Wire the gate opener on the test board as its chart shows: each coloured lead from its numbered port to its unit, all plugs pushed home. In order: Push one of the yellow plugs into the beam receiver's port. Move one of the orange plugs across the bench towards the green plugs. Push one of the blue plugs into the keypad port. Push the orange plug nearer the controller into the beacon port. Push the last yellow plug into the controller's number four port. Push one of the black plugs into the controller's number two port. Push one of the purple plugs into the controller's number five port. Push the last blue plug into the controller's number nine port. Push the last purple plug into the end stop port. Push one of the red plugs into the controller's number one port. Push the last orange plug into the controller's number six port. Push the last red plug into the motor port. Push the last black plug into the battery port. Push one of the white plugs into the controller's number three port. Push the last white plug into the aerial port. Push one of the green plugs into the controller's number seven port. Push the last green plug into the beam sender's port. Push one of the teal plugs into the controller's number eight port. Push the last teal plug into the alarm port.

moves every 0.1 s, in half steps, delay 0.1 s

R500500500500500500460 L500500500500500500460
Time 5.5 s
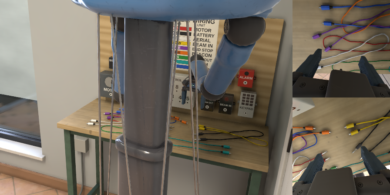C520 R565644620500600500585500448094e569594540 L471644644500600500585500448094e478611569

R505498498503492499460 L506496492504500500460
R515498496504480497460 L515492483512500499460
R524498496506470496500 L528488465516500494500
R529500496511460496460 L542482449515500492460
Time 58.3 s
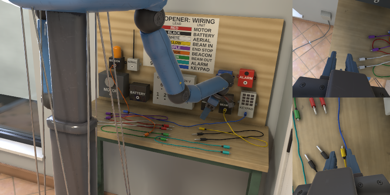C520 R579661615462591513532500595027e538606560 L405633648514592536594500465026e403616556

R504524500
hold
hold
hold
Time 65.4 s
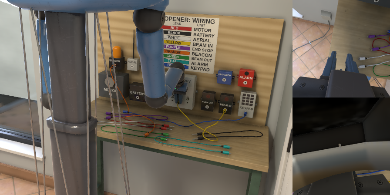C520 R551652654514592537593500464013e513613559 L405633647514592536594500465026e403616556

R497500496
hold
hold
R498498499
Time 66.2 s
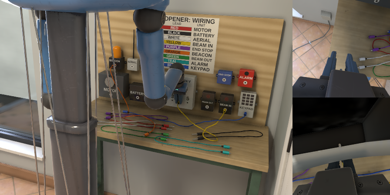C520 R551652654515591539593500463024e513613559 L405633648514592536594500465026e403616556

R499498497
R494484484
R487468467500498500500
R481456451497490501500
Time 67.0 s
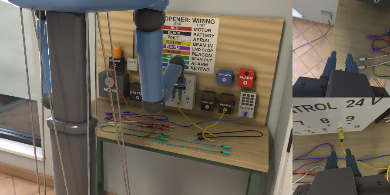C520 R545640638507592540599499484026e509616546 L405633648514592536594500465026e403616556

R496484425496434500500
R509492431496434498500
R522496435497436496500
R535498441501438494500
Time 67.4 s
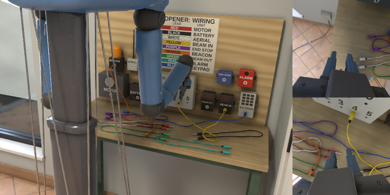C520 R546637622489593536595498532026e510616542 L405633648514592536594500465026e403616556

R543500447504438491500
R551506454508440484500
R556514458510442478500
R555522464507442477500
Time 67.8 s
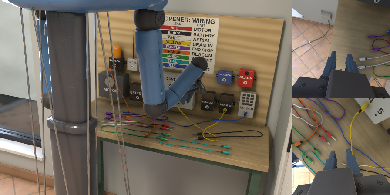C520 R556637611482592534569488571026e513616542 L405633648514592536594500465026e403616556

R553530468502440477500
R551540471497440479500
R547550476491440482500
R538556481487442489500
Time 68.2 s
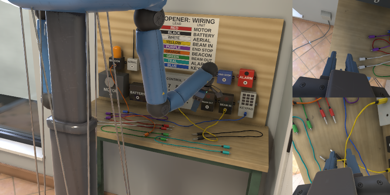C520 R567645604483595526528479594026e517615544 L405633648514592536594500465026e403616556

R528558483484446497500
R519556487486452502500
R511550492486462506500
R504546495486474511500
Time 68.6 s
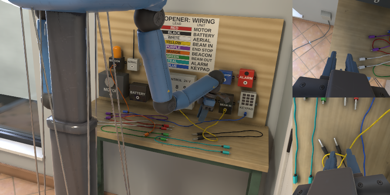C520 R573658600476597508490490599026e524613549 L405633648514592536594500465026e403616556

R502538496488486512500
R501520498492494507500
R500504500
hold
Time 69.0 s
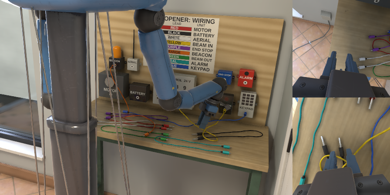C520 R573664600469595498480496598026e528611553 L405633648514592536594500465026e403616556

hold
R496506498498502504492
R494510499497502507500
R492512498494500508500
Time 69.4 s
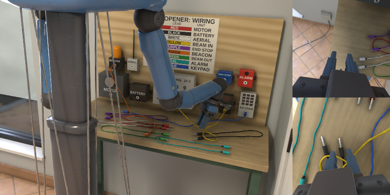C520 R573665599467594497481497598026e529611553 L405633648514592536594500465026e403616556

R490512497494500508500
R490520497495502506500
R492528498496502505500
R496528498499500502500
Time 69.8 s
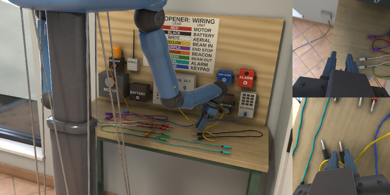C520 R571669599462592493482500598018e530610554 L405633648514592536594500465026e403616556

R500522500
R500516500
R502508501
R506504501
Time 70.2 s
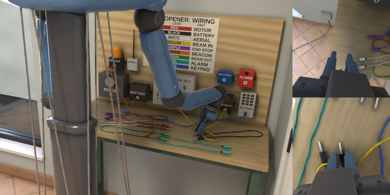C520 R570674599462592493482500598018e530610555 L405633648514592536594500465026e403616556

R513500502
R514498502
R516498503
R514500502
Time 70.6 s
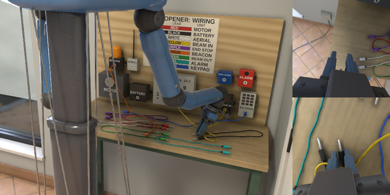C520 R573674600462592493482500598019e533609556 L405633648514592536594500465026e403616556

R512500503
hold
R496498498
hold
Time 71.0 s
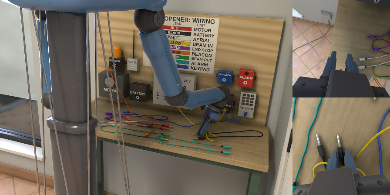C520 R575674600462592493482500598019e534608557 L405633648514592536594500465026e403616556

hold
hold
R500500500500500500481
hold
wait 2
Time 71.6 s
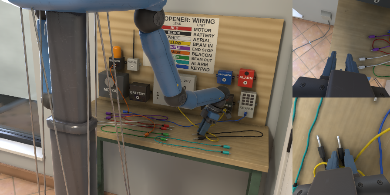C520 R574674600462592493482500598019e533609556 L405633648514592536594500465026e403616556

hold
hold
hold
hold
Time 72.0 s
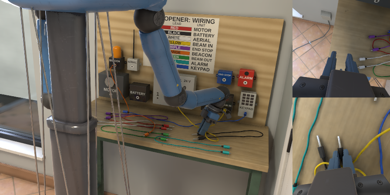C520 R574674600462592493482500598013e533609556 L405633648514592536594500465026e403616556

R479492499500502500500
R457484497500506500500
R437476497500520500500
R425466499499536502500
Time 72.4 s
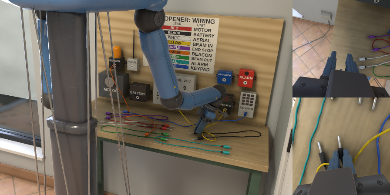C520 R566671599462592496489500599013e526612552 L405633648514592536594500465026e403616556

R417458507501550503500
R418454514501560503500
R424452519501564503500
R431450524501564503500
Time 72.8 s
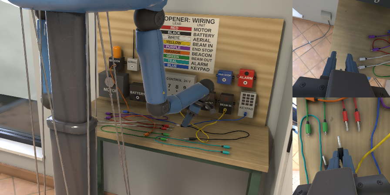C520 R549661602463592513532499595013e512616541 L405633648514592536594500465026e403616556

R437450530501564503500
R442452534501564503500
R445452536501564503500
R449454538501562503500
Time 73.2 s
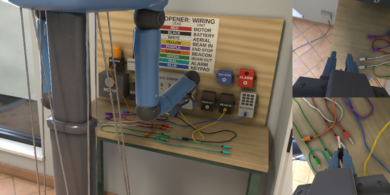C520 R536650609473592529572499569013e502617533 L405633648514592536594500465026e403616556

R450456540501562503500
R452456546501564503500
R454462554502564501500
R458470560502564501500
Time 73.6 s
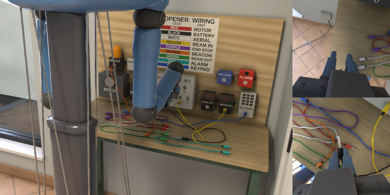C520 R525641620489592539596500528013e501617529 L405633648514592536594500465026e403616556

R470488572502564501500
R484508583502562501500
R501526587502558501500
R516538583502552501500
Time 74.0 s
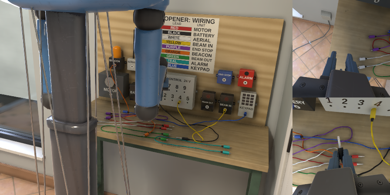C520 R521642637508591540598499481013e504617540 L405633648514592536594500465026e403616556

R522542570502536501500
R522538557502518501500
R519530543
R517522530500502500500
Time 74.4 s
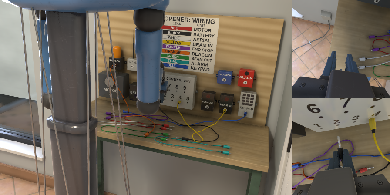C520 R525650650515591539593500464013e505615551 L405633648514592536594500465026e403616556

R508512515
R502504505
hold
R501500498
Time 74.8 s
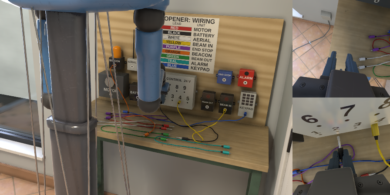C520 R526652653515591539593500464013e506615553 L405633648514592536594500465026e403616556

hold
hold
R504500506497500501500
R506502512496500503500
R505502513
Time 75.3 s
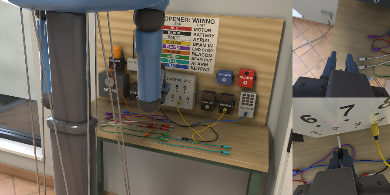C520 R527652653514591538593500464013e506615554 L405633648514592536594500465026e403616556

R506500512
R504498511
R504498511
R505500509
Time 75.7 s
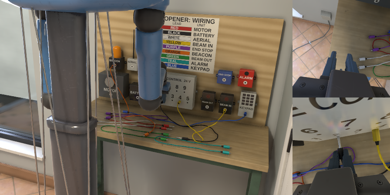C520 R528652656514592537593501464013e507614557 L405633648514592536594500465026e403616556

R505500509
hold
R501500503
hold
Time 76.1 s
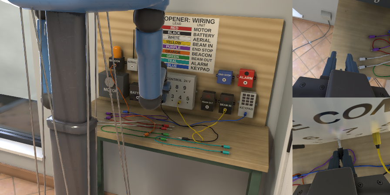C520 R529652658514592538593501464013e507614558 L405633648514592536594500465026e403616556

hold
R502500505
R505500513
R507500519
R510498525
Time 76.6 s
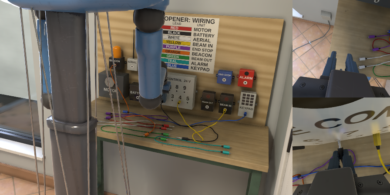C520 R529652658514592537593501464013e507613560 L405633647514592536594500465026e403616556

R511498528
R511498528
R512500530
R513500533
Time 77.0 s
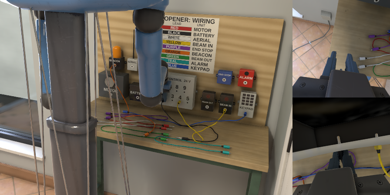C520 R530652661513593536593500464013e508612564 L405633647514592536594500465026e403616556

R510500525
R508500520
hold
hold
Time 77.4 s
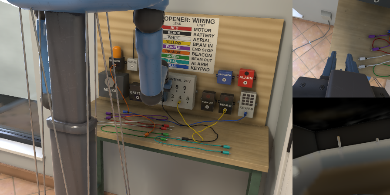C520 R530652663513593535593500464012e509611565 L405633647514592536594500465026e403616556

hold
R506500512
R503500504
R500500500
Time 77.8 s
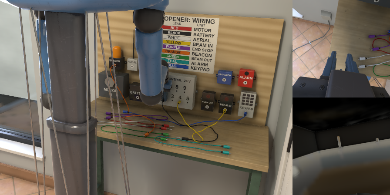C520 R530652663513592536593501464013e508612564 L405633647514592536594500465026e403616556

R499500497
R499500497
hold
hold
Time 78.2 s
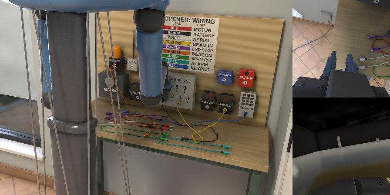C520 R530652663514592537593501464013e508612563 L405633648514592536594500465026e403616556

R500500500
R501500503500500500511
hold
hold
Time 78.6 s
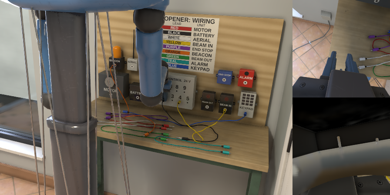C520 R530652663514592537593501464012e508612563 L405633648514592536594500465026e403616556

hold
hold
hold
R497496496
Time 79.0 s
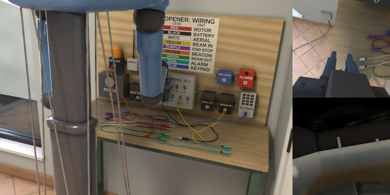C520 R531653663514592537593501464023e508612563 L405633648514592536594500465026e403616556

R493482481
R486464464500498500500
R475452446500490500503
R463448434500480500500
